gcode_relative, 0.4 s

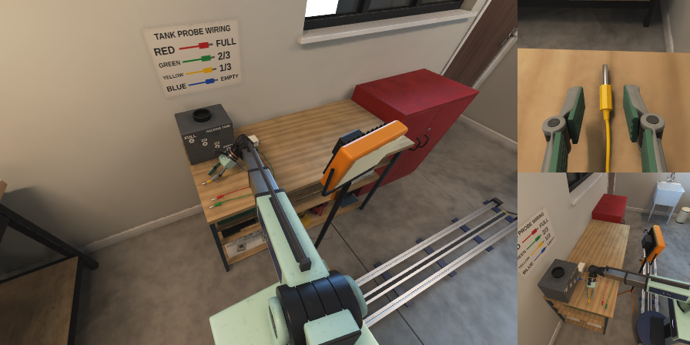R 743 66 842, -7 81 -58, 100 8 0, 36. Base. Camera 27 138 1623, 61 -28 -74, -41 -91 0

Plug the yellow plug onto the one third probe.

G91 G1 X0.3 Y4.4 Z-14.4
